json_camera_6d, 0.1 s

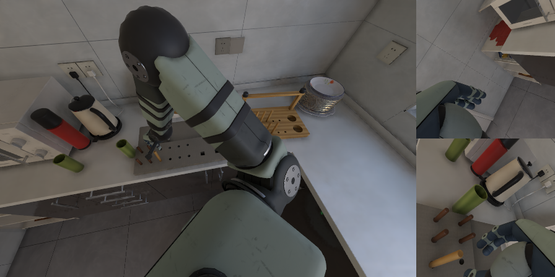R -239 35 629, 1 55 83, -83 -46 31, 30, tips 13 18 105, 20 61 105, 5 61 106, -9 34 56. L -571 333 194, -1 55 84, 99 10 -6, 81, tips 13 10 103, 18 -89 104, 3 -89 105, -11 -90 102. Base. Head -48 56. Camera 1502, 0 -55 -83
{"right": {"position": [-0.239, 0.035, 0.629], "rotation": [-0.552, 0.699, -0.455, -0.834, -0.456, 0.310], "gripper": 0.030, "thumb": [0.013, 0.018, 0.105], "index": [0.020, 0.061, 0.105], "middle": [0.005, 0.061, 0.106], "ring": [-0.009, 0.034, 0.056]}, "left": {"position": [-0.571, 0.333, 0.194], "rotation": [0.117, -0.829, 0.547, 0.993, 0.102, -0.057], "gripper": 0.081, "thumb": [0.013, 0.010, 0.103], "index": [0.018, -0.089, 0.104], "middle": [0.003, -0.089, 0.105], "ring": [-0.011, -0.090, 0.102]}, "base": [0.000, 0.000, 0.000], "head": [-0.837, 0.986]}

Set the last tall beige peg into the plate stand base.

{"right": {"position": [-0.251, 0.050, 0.634], "rotation": [-0.522, 0.715, -0.464, -0.853, -0.431, 0.295], "gripper": 0.030, "thumb": [0.013, 0.018, 0.105], "index": [0.020, 0.060, 0.105], "middle": [0.005, 0.061, 0.106], "ring": [-0.009, 0.034, 0.056]}, "left": {"position": [-0.571, 0.333, 0.195], "rotation": [0.117, -0.829, 0.548, 0.993, 0.102, -0.057], "gripper": 0.081, "thumb": [0.013, 0.010, 0.103], "index": [0.018, -0.089, 0.104], "middle": [0.003, -0.089, 0.105], "ring": [-0.011, -0.090, 0.102]}, "base": [0.000, 0.000, 0.000], "head": [-0.835, 0.986]}
